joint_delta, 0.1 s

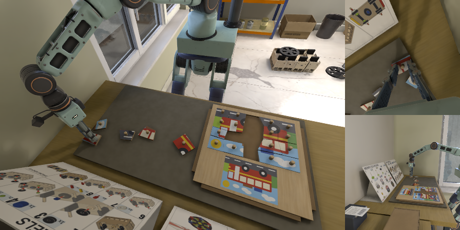R joints 29 68 3 49 -2 63 -11, 629 -313 44, 1 1 -100, -28 -96 -1, 31. Torso joints 369. Base. Camera 825 151 576, -57 -25 -78, -32 94 -7

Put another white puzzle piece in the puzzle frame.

R500498500504500498500469
